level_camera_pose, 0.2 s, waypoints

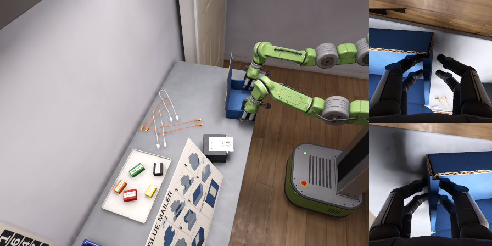R 282 1006 1025, -23 97 -5, -21 -10 -97, 2, tips 18 -10 145, 18 8 146, -18 9 145, -18 -10 146. L 234 1000 798, -21 97 13, -21 9 -97, 24, tips 18 20 147, 18 -20 146, -18 -20 146, -18 20 146. Base. Camera 1036, -7 79 61, 100 9 0
R570752506477597495479490403002t500500500i500500500m500500500r500500500 L559750449479597513479509403024t500500500i500500500m500500500r500500500 B500500500

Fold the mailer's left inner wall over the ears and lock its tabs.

R570752506477597494479489403000t500528482i501462472m501463475r501537477 L559748449t500499500
